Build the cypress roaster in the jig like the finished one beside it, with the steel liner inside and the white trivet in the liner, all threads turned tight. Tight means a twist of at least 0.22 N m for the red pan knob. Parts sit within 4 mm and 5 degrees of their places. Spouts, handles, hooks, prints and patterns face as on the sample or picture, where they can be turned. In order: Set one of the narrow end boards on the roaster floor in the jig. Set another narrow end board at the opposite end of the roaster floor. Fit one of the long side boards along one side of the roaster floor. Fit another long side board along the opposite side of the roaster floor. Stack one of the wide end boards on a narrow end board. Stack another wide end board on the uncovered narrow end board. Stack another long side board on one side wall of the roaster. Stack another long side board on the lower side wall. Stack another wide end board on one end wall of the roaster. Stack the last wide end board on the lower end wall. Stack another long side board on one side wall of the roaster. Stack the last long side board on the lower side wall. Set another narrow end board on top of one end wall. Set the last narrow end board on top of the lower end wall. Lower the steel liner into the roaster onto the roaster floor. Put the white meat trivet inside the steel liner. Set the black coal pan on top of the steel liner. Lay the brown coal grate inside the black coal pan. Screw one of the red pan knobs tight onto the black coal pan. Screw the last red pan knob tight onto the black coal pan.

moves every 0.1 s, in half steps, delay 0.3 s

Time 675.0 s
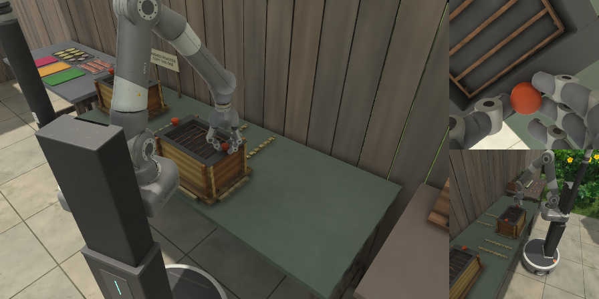C536 R492693518500600501600500494025t500477676i530517676m500525678r470516676e439549480

R498502510500608500500
R498502510500608500500
R501502511500610500500
R502502513500614500500
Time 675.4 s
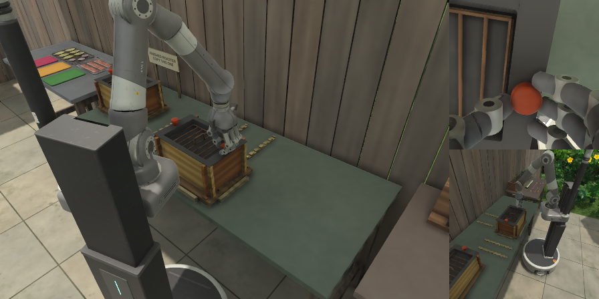C536 R491693519501600501565500424025t500477676i530517676m500525678r470516676e435550484

R504502512500606500500
R505502511500588500500
R506502508500574500500t500511497i500498499m500485496r500499500
R505502506500564500500
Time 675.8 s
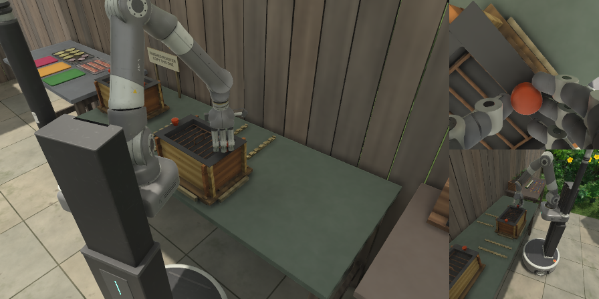C536 R491693521500600500487500401025t500477676i530517676m500525678r470516676e430552490

R504502504502544499500
hold
R502502504500504500500t500508497i500498499m500487496r500501500
hold
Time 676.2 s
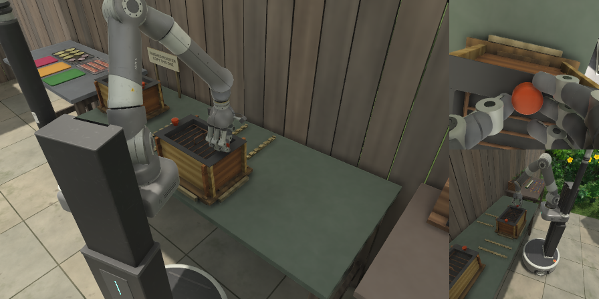C536 R491693522500600499436500423025t500478676i530518676m500526678r470515676e426554495

Rt500507498i500499500m500488497
R501502502t500503499i500499500m500494499
R500502500t500499500i500499500m500499500r500499500
R498502501t500498500i500501500m500501500r500501500
